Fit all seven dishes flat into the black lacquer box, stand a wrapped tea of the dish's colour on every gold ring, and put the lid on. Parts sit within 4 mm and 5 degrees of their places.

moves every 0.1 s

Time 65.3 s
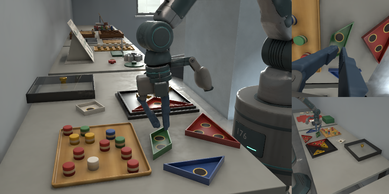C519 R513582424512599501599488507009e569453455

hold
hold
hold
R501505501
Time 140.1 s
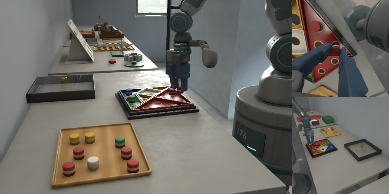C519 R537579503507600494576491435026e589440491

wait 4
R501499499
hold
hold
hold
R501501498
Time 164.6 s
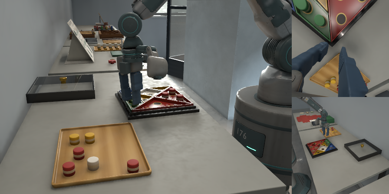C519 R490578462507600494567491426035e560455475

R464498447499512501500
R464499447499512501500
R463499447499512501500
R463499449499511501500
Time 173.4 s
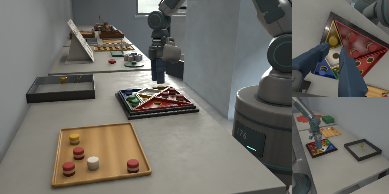C519 R514579525503600492541492409031e574448503

R468499447
R466499444
R466498442
R466498441
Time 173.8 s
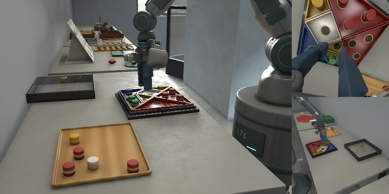C519 R500579502504600493541492409035e567451493

R465499441
R465499442
R466499442
R466499442
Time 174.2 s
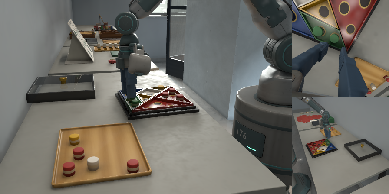C519 R487579480504600493541492409035e558456482

R465499442
R465499442
R465499441
R465499441498500501500
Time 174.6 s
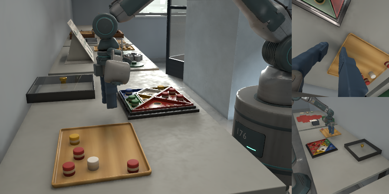C519 R472579456504600493541492409035e549465470

R465499442
R466499443
R468499447
R472499454
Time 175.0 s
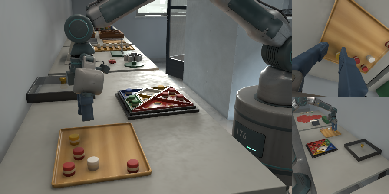C519 R456579428504600492541491409035e539480458

R481502469
R491507483
R497510494
R499510499
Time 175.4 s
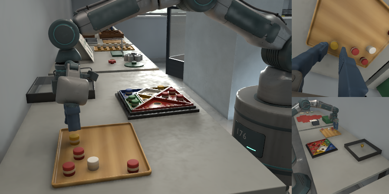C519 R451582419504600492541491409035e535490453

R501507500
hold
R501498500
hold
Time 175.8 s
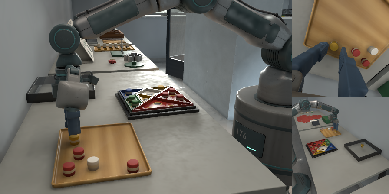C519 R451584419504600492541491409035e535490453

hold
hold
R501503501
R501507502
R501511502
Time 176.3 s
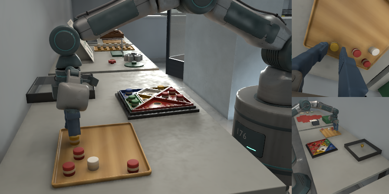C519 R451585419504600492541491409035e535491453

R501512501
R502511501
R502508500
R501503500
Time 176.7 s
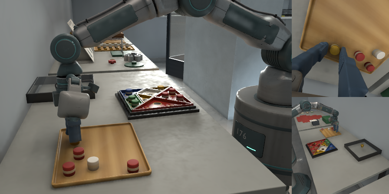C519 R451590419504600492541491409035e534493453

R501501500
hold
R502499501500500500486
hold
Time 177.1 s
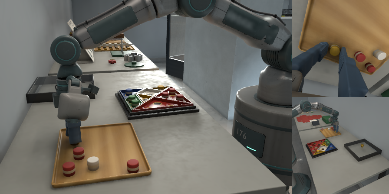C519 R451591420504600492541491409035e534493453

R501498500
hold
hold
hold
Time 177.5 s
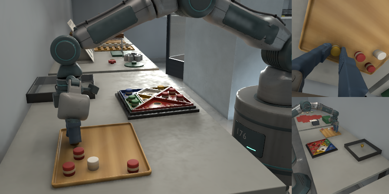C519 R451591419504600492541491409026e534493453

R501499500500500500494
hold
hold
hold
R502492500
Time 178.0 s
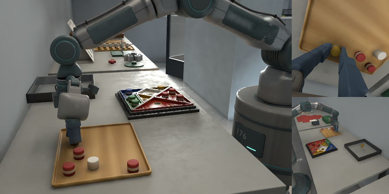C519 R451591419504600492541491409026e533493453

R502484501
R503471504
R506463509
R515468522
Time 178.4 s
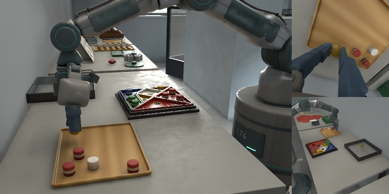C519 R452581421504600492541491409026e536487455

R524481537
R531492548
R534496554
R536498556
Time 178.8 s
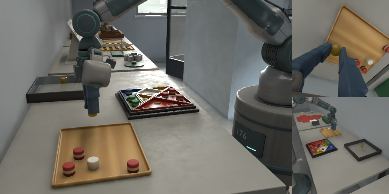C519 R463576440503600491541490409026e545470465

R536499557
R537499557
R537499557
R536499556
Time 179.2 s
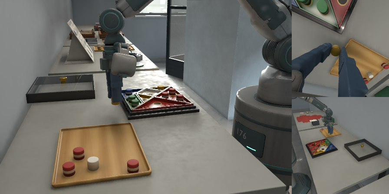C519 R478576465503600491541490409026e555459477

R536499556
R536499556
R535498556
R533498552
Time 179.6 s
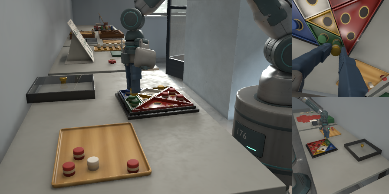C519 R492576489503599490541490409026e565452488

R529499545
R519501530
R510503516
R504507506
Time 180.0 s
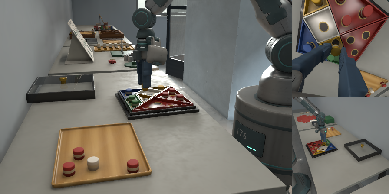C519 R501577503503600491541490409026e569450494

R501508502501500500500
R500505500501500500500
R501501499
hold
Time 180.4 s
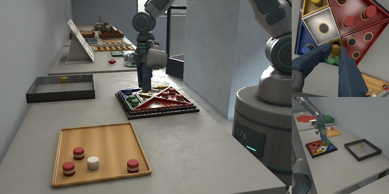C519 R501579503504600492541491409026e567451494

hold
R501501499
R502505498
R502510498
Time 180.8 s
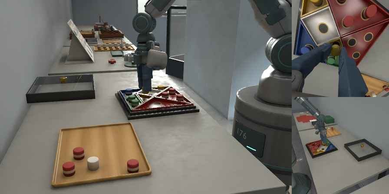C519 R501581503504600492541491409026e567451494

R501512498
R501512499
R501510500
R501507500
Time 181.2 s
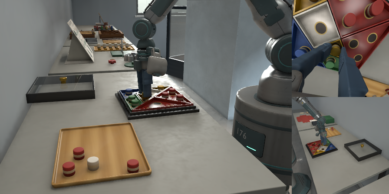C519 R501586503504600492541491409026e564453494

R502504499
hold
hold
R501499500500500500510
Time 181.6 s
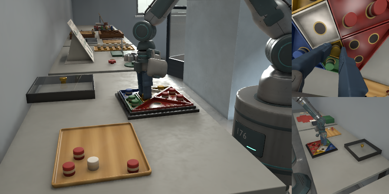C519 R501587503504600492541491409026e563453495

R501499500500500500505
hold
hold
hold
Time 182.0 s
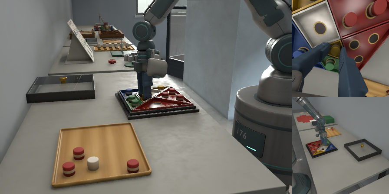C519 R501587503504600492541491409031e563454495

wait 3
R501493499
R501485498
R500479493
R496478486
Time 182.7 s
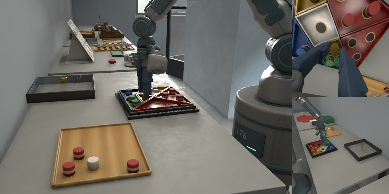C519 R501582502504600492541491409031e566451493

R488484471
R481493457500500500504
R478499446
R476499441
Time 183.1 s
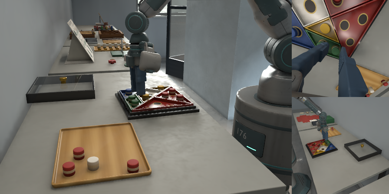C519 R495579488504600493541491409033e564452486

R475498439
R475498439
R475499440
R475499440
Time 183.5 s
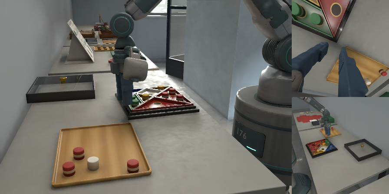C519 R483579460504600493541492409035e557458474

R474499439
R474499439
R475499440
R475498440
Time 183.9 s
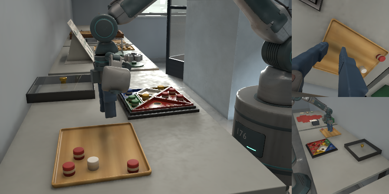C519 R473579434505600493541492409035e549467461

R475498440
R475499441
R477499446
R480500453498500501500
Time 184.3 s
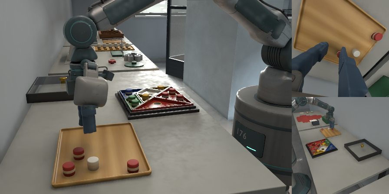C519 R462579409505600493541492409035e542482448

R487503469
R494507485
R498509496
R500510500
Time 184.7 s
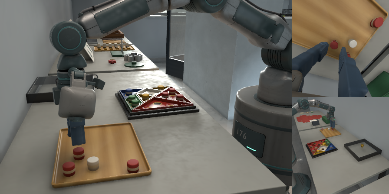C519 R459581399504600492541491409035e539490444

R500507501
hold
hold
hold
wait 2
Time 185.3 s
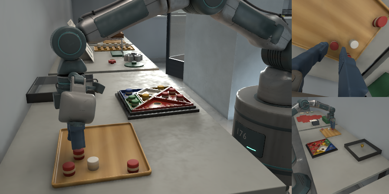C519 R458584399504600492541491409035e539491444

R502498501
hold
R501498501
hold
R501499501
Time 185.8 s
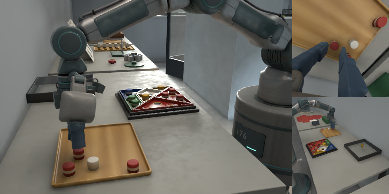C519 R458583400504600492541491409035e539490444

hold
R501503501
R501507502
R501511502
R501512501
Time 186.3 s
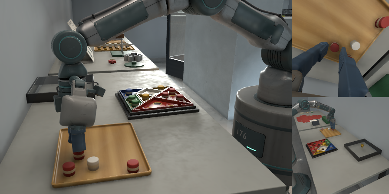C519 R458586400504600492541491409035e538491444

R502511501
R502508501
R501504501
hold
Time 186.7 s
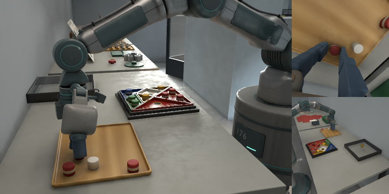C519 R459591400504600492541491409035e537493443

R501499500
R501499500500500500486
hold
hold
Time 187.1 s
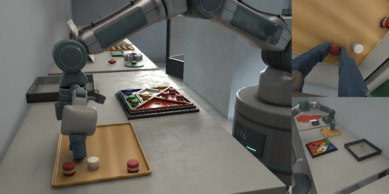C519 R458591400504600492541491409026e537493443

hold
hold
R501498501500500501494
hold
